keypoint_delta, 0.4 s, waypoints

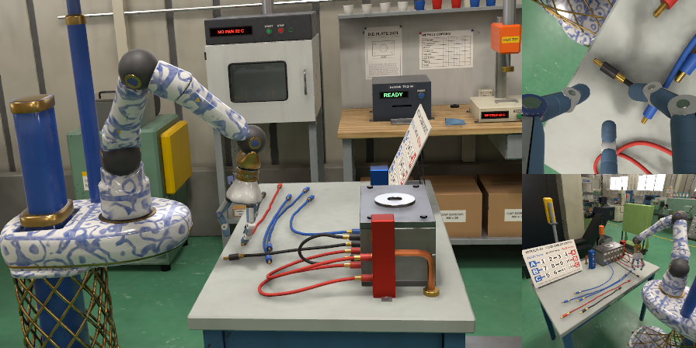R -95 603 1691, -19 98 1, 98 19 -7, 48, tips 0 -32 147, 28 16 147, -28 16 147. Base. Camera 1525, -2 26 97, 100 6 0

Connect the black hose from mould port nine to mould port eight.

R497526500497499500506500499t500500500i500500500m500500500 B500500500
